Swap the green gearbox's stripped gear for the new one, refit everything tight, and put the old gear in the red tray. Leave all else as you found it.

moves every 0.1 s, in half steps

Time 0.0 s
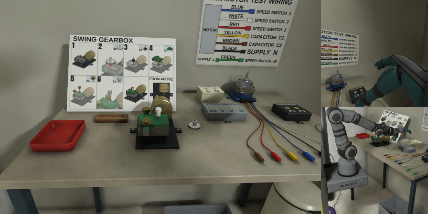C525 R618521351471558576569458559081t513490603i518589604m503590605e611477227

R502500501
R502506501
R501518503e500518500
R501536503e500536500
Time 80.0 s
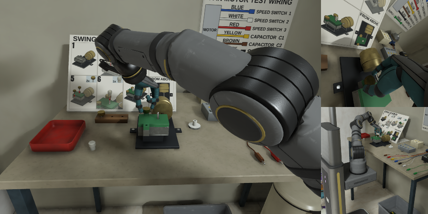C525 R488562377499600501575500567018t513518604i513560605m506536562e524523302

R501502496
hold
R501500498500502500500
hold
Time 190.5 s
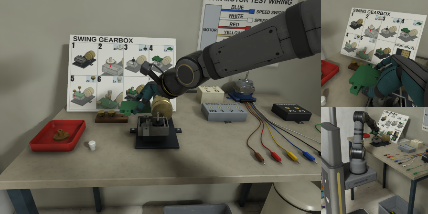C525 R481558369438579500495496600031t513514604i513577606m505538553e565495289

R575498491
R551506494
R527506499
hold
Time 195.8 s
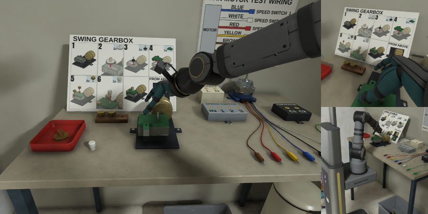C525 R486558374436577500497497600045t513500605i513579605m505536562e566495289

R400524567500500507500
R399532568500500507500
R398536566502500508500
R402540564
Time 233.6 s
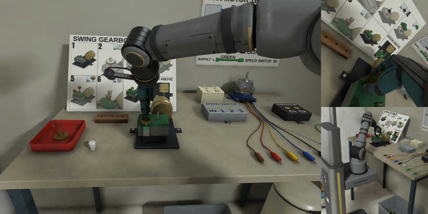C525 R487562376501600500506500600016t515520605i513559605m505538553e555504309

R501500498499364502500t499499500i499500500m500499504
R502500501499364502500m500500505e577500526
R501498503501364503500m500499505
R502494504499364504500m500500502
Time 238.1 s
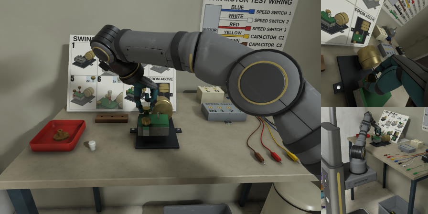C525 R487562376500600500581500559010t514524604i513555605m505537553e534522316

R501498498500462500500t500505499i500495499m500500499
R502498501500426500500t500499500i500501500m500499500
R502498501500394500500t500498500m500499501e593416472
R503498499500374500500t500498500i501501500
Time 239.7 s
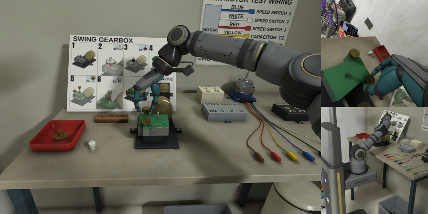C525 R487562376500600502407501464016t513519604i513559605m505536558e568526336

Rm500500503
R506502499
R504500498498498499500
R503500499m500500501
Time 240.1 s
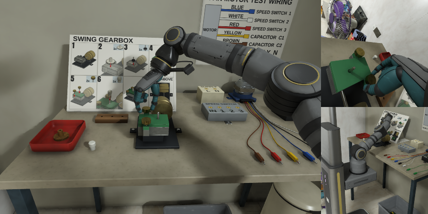C525 R487562376500600501415500447017t513519604i513560605m505536561e562530338

hold
Rt500503500i500498500
Rt500505500i500496500
hold
Rt499500500i500496500
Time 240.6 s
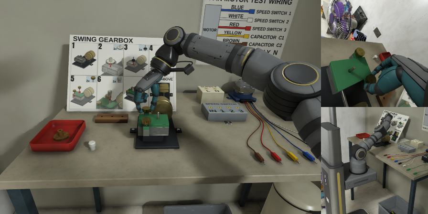C525 R487562376500600500415500447013t513521605i513557605m505536562e562530338

Rt500499500i500496500
Ri500498500
Rt500507499i500496499
Rt501514497i501490497m500500498
R502498501500506500500t501518495i502485495m500500497
R500498500500546500500
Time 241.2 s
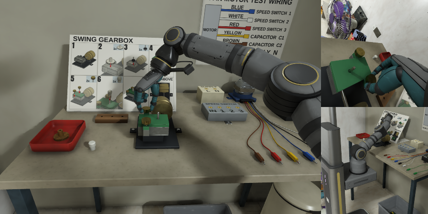C525 R487562376500600500415500447010t513523605i513555605m505536561e562530338

R500498500500590500500t501517495i502485495m500500497e589434470
R501498498500624500500m500500497
R503498499501638503500
R503500499501642503500t502517495m500500497
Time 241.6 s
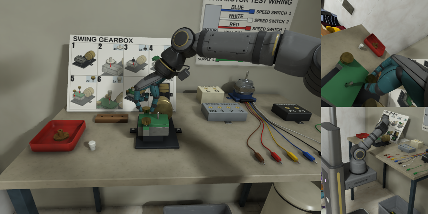C525 R487562376501600500400501510010t512523605i513554605m506536557e575516329

R503502500500642500500
R502502501500642500500
R503498502502644501500t504516495m500501498
R503496502503644502500
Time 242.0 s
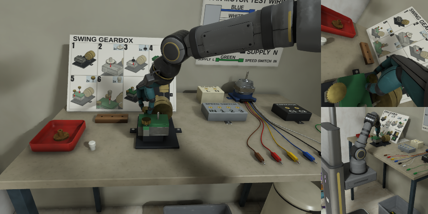C525 R487563376501600498444502583009t511524604i513555605m506537554e565501309

R503498502503644499500e423518495
R502498501503644499500
R502498501504644498500
R503498499502638497500
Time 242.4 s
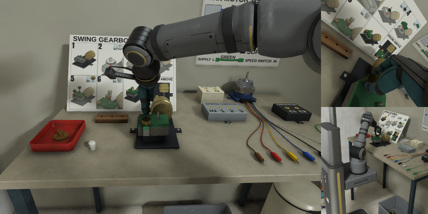C525 R487562376498600499528501596010t513524604i513555605m506537553e550506310

R503498499502630497500
R501498498499600497500
R502498497499558497500
R502498497499524497500
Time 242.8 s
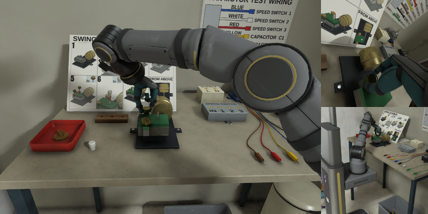C525 R487562376499600500579501561010t512523604i513554605m506537553e535521316

hold
hold
hold
R501498498500484500500t500508498i501492498
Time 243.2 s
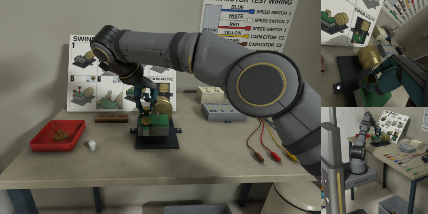C525 R487562376500600500581500558010t513523604i513554605m506537553e534522316

R501498498500462500500t499500500i500499500
R503498499500426500500t500499500i500501500
R503498499499394502500t500498500i500501500e594412470
R503498499499372502500t500498500i500502500
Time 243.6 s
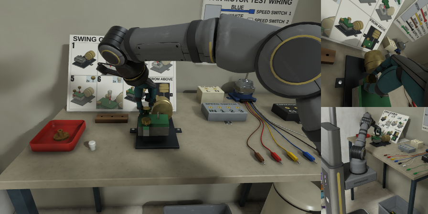C525 R487563376500600500553500585013t514521604i512557605m506537553e543511313

R501498498500364500500t499497500i500502500
R501498498502364501500
R501498498499364502500m500500502
R503498499499364502500
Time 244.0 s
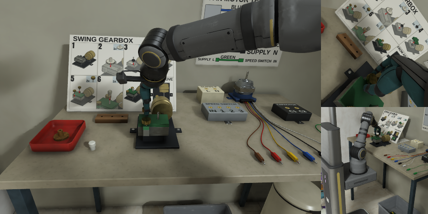C525 R487563375501600499473501596017t513519604i512559605m506537554e560501307

R501498503501364503500e578514549
R499498504501364503500
R501494506499364504500
R504492505499364504500
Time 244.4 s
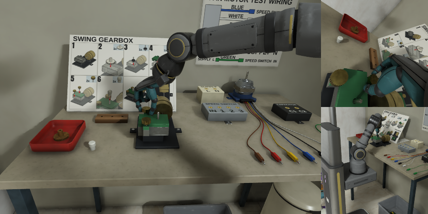C525 R487563375503600500411502545017t513519604i512559605m506537555e572507319

R504492505498364506500m500499502
R504494505498364503500m500499504
R504500505496370502500i500501500m500500505
R504504501497410500500m500500502
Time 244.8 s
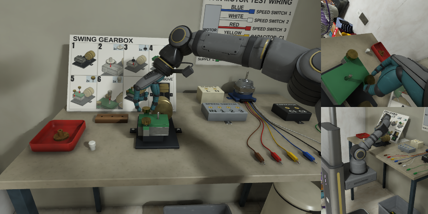C525 R487562376500600502403501474016t513519604i512559605m506536558e568525336

R504506498497454501500m500500502
Rm500500502
hold
Rm500500502
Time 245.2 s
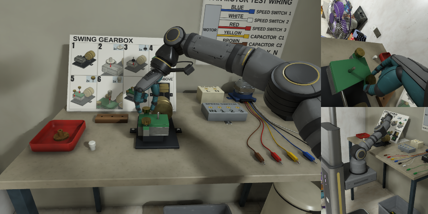C525 R487562375500600500416500447017t513519604i512560605m506536561e562530337

Rt500503500i500496500
Rt500505500i500494500
Rt500505500
Rt500499500i501494500
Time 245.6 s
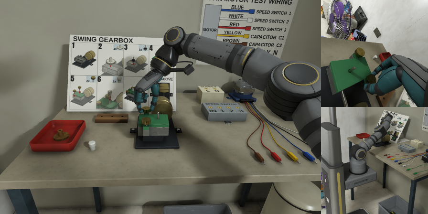C525 R487562375500600500415500447013t513521605i512555606m506536562e562530337

Rt500501500i500498500
Rt500508498i501493498m500500499
Rt501515496i502488496m500500498
Rt502518495i503484494m500500497
R502498501500508500500
R502498501500546500500t502517495m500500497
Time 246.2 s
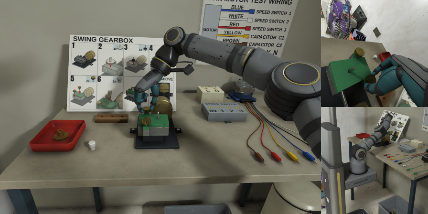C525 R487563376500600500414500449010t513522604i514553605m506536559e562530337

R502496501500590500500e588432468
R503498499500624500500m500500497
R503498499499638502500
R503500499499642502500
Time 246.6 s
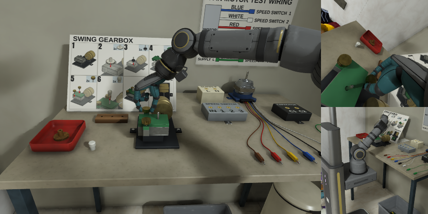C525 R487563376501600500402501520010t512522604i514553605m506536556e575515328

R503502500500644500500m500500497
R503500500502644501500
R504498501502644501500
R506496502503644502500
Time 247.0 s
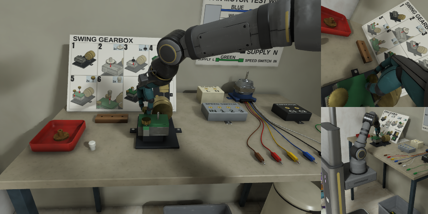C525 R487563375501600498453502588009t512524604i514555605m506536554e564501308

R505496503503644502500t504514496m500501499
R503496502503646499500e415540524
R504498501504646498500
R503498499502638497500
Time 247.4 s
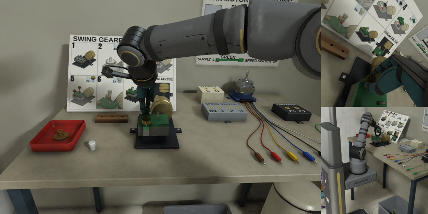C525 R487563376499600499538501592010t514523604i514554605m506537553e550506310

R504498498502630497500
R502498497501600498500
R502498497501558498500
Rt501513497i501486496
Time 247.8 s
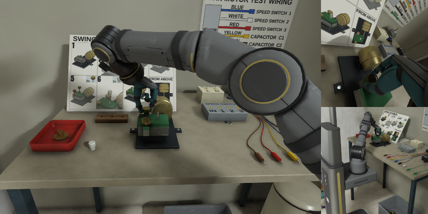C525 R487563376500600500581500559010t514523604i514554605m506537553e534521316

R502498497t501515496i501484495
hold
Ri503483494
R503498499500500500500
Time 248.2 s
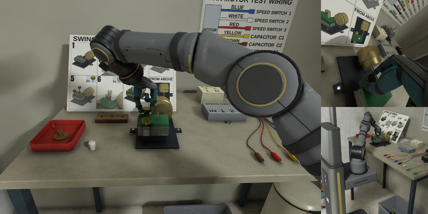C525 R487563376500600501582500558010t515523604i513554605m506537553e534522316

hold
hold
hold
R503498500500500500500
hold
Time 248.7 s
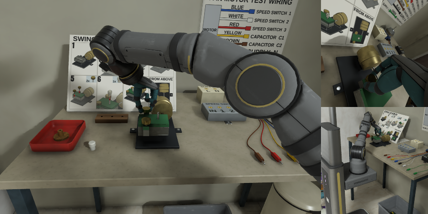C525 R487563376500600501582499557010t515523605i514554605m506537553e533522316

hold
hold
R501498498497478501500t499511497i501489497
R501498498497456501500t500503499i500497499
R501498498499420502500t500499500i500501500
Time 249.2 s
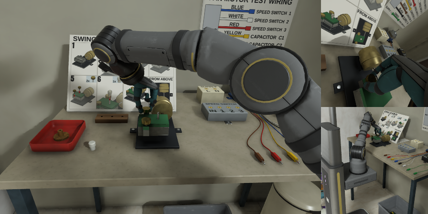C525 R487563376500600500576500565011t515523605i513555605m506537553e536519315

R501498498500392500500t500498500
R502498497500372500500i501501500
R502498497500364500500t499498500i500502500
R502500497500362500500t499497500i500503500
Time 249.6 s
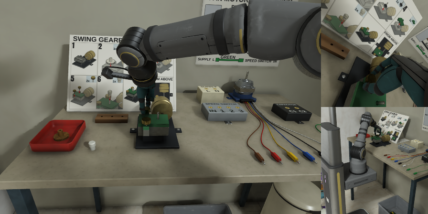C525 R487563376500600499516501599014t516521605i514557606m506537553e552505308

R501500498500360500500
R501500498501360503500e578486510
R502498501501362503500
R501496503502362504500
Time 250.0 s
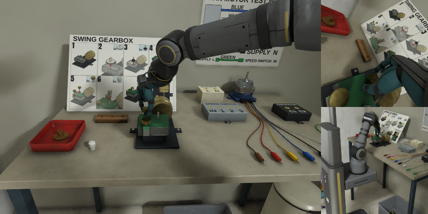C525 R487563375502600499445502584018t515518605i513559606m506537553e565501309

R501494503502362504500i500499500
R500492503501362506500
R503494502499362504500i500500499m500499502
R503496502499362504500t499501500i500501500m500500505
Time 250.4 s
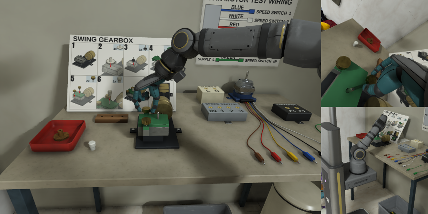C525 R487562375501600500400501505017t515518605i513558605m506537553e574515328

R503500502499370502500t498501500m499500506
R503502500499408502500i499501500m499500505
R501504498499452502500m500500505
R502500497m500500502
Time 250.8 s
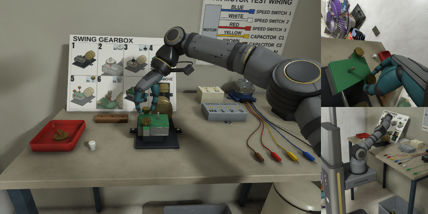C525 R487563376500600500414500450017t513519605i513560605m505537559e562529337

Rm500500502
Rm500500502
Rt500503500i500498500
Rt500505500i500496500
Rt500505500
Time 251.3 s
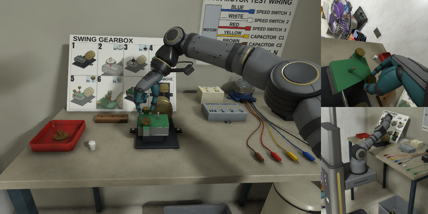C525 R487563375500600500415500447014t513521605i513559605m505537562e561529337

Rt499500500i500496500
Ri500496500
Ri500496500
Rt500506499
Rt501513497i501492498m500500498
Rt502519495i503487495m500500497
Ri502486495
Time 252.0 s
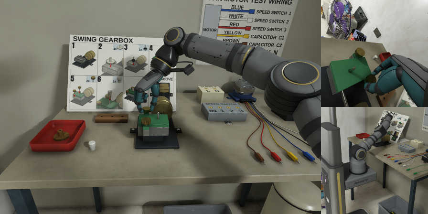C525 R487563376500600500415500447010t513523604i513555605m505537561e562529337

R500498500500508500500t501518495i502484495m500500497
R500498500500546500500i502485495m500500497
R500498500500590500500e584430466
R503498499500624500500m500500497
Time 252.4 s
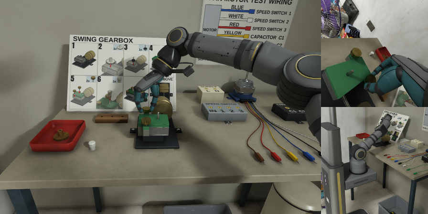C525 R487563376500600500408500460010t513522605i513554605m506537558e569524335

R503498499500638500500
R503502499500642500500
R502502501502642501500t504518494m500500498
R502500501502640501500
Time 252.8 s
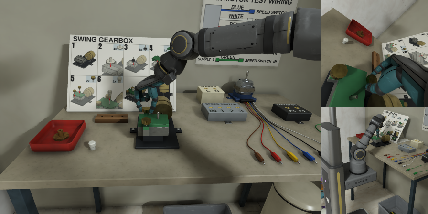C525 R487563375501600499409501541009t510523604i514554605m506537555e571505316

R503498502502638501500
R503498502502640501500t506516495m500501498
R503498502503642499500
R503498502503644499500e416538522
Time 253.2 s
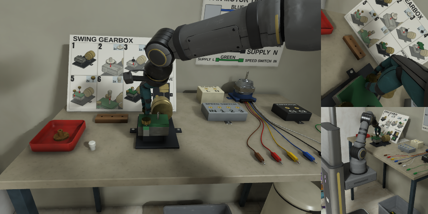C525 R487563376500600498482502598009t513525604i514556605m506538553e558501306

R502498501504644498500
R502498501502638497500
R503498499502630497500
R501498498502604497500
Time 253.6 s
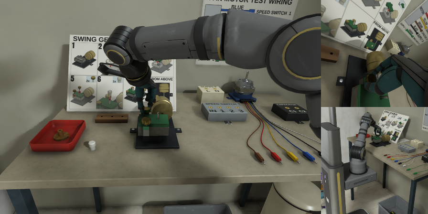C525 R487563376499600500562501579010t513524604i513555605m506538553e541513313

R502498497499564497500
hold
hold
hold
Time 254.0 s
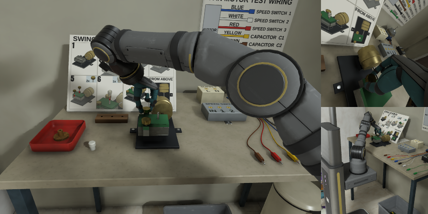C525 R487563376499600500581501558010t514524604i514555605m506538553e534522315

hold
R501498498500484500500t501509498i501491498
R501498498500462500500t500501500i500499500
R502498501500426500500t500499500i500501500
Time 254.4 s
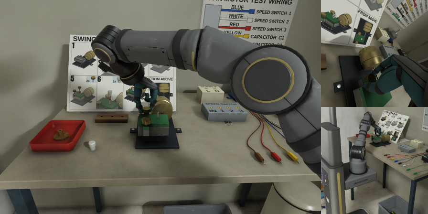C525 R487563376500600500576500566011t514523605i513556606m506538553e536519314

R502498501500394500500t499498500i500501500
R503498499500374500500t499498500i500501500
R504498498502366501500t499498500i500502500
R502498497501364503500e594448470
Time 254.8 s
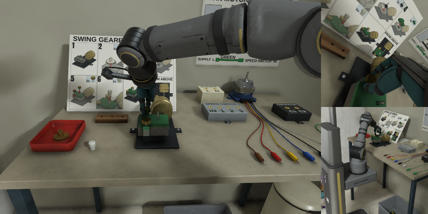C525 R487563376501600500515500599014t514521605i513558606m506538552e551505308

R501498498499362502500
R502498501499362502500t500498500m500500502
R501498503501364503500
R502498504501364503500
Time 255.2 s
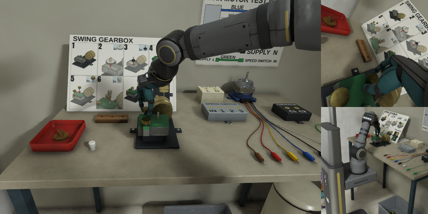C525 R487563375502600499445502583016t514520605i513559606m506538553e565501308

R502496504501364503500e572566611
R503494507499364504500
R503492507498364506500t499499500
R504494505497362505500t499500500m500499502
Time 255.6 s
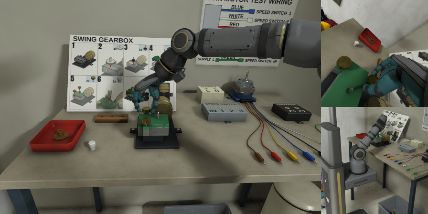C525 R487562375502600501400501505017t514519605i513559605m506538554e574515328

R503500502498370503500i500501500m500499504
R504504501499410502500m500499506
R504504501497454501500t499500500
Rm500500504
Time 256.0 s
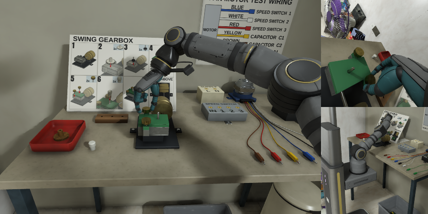C525 R487563376500600501415500448017t513519605i513560606m506536560e562529337

hold
R503500499500500500500
hold
hold
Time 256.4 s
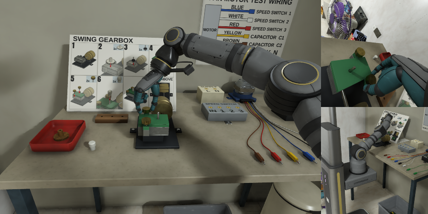C525 R487563376500600500416500446017t513519605i513560606m506537562e562529337

R500498500i499500500
hold
hold
Rt500503500i500496500
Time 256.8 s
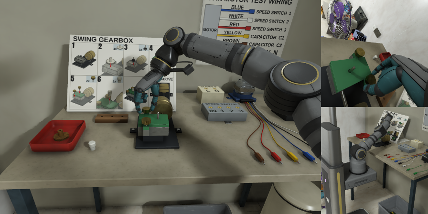C525 R487563376500600500416500447017t513519605i512560606m506537562e561530337

Rt500506500i500494500
Ri500494500
Rt500501500i500494500
Rt500501499i500498499
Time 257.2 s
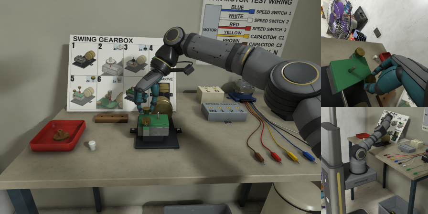C525 R487563376500600500415500447012t513521605i512555606m506537562e561530337

Rt500508498i501492498
Rt501515496i502487496m500500497
Rt502518495i503484495
R503498499500508500500
R502498501500546500500i503484494m500500497
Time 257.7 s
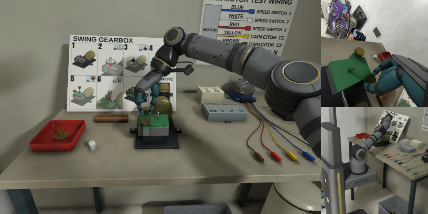C525 R487563376500600500414500449010t513523604i513554605m506537559e562529337

R501498498500590500500t501517495
R503498499500624500500m500500497
R503500499500638500500
R503502499500642500500t503518495m500500497
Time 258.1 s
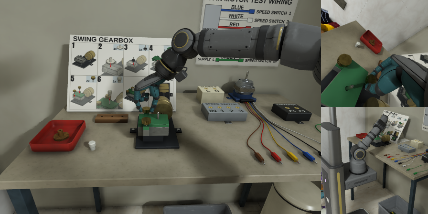C525 R487563376501600500400501509010t511522604i514553605m506537556e574514327

R503502500500644500500
R504500501502642501500t506517495m500500498
R504498501502640501500
R503498500503638502500m500501499
